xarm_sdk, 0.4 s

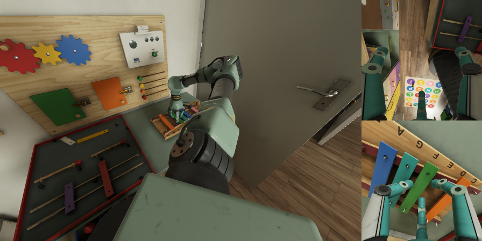R 236 -670 57, 0 -1 -100, 62 78 0, 43, tips 0 -29 146, 26 15 147, -26 15 147. L 578 116 274, 0 0 -100, 0 -100 0, 142, tips 0 82 147, 71 -41 147, -71 -41 147. Base. Head -75 41. Camera 47 -83 578, 20 -72 -66, -96 -27 0
right.set_servo_cartesian([235.6, -669.8, 57.0, -179.9, 0.4, 141.4])
right.set_gripper_position(260)
right.move_thumb(0.0, -29.3, 146.3)
right.move_index(25.9, 14.9, 146.6)
right.move_middle(-25.9, 15.1, 146.9)
left.set_servo_cartesian([577.9, 116.4, 274.2, -179.9, 0.1, 0.0])
left.set_gripper_position(850)
left.move_thumb(0.0, 82.0, 146.6)
left.move_index(71.1, -41.0, 146.5)
left.move_middle(-71.1, -41.0, 146.5)
base.move(0.0, 0.0, 0.0)
head.move(-74.6, 41.4)

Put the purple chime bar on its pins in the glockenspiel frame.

right.set_servo_cartesian([261.9, -615.4, 111.7, -180.0, 0.5, 141.4])
right.move_thumb(0.0, -29.9, 146.5)
right.move_index(26.2, 14.9, 146.6)
right.move_middle(-26.1, 14.9, 146.7)
left.set_servo_cartesian([577.7, 116.5, 274.6, -179.9, 0.0, 0.0])
base.move(0.1, 0.0, 0.0)
head.move(-74.4, 41.5)
